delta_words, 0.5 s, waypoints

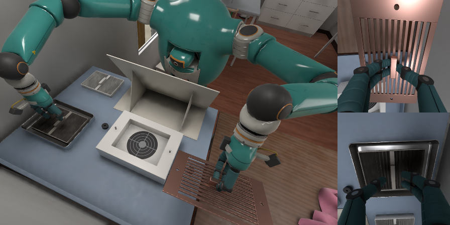R -396 531 360, 0 100 4, -94 -2 35, 32, tips 0 -25 146, 12 24 147, -12 24 146. L 176 416 103, -13 91 -38, -35 -40 -85, 8, tips 0 12 145, 12 -13 146, -12 -13 146. Base. Camera 606, 8 79 61, 100 -10 0

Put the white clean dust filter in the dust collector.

R up 1 tipaway 0 open 1t500500500i500500500m500500500 L up 1 close 8t500478489i500520490m500520490 B487509482
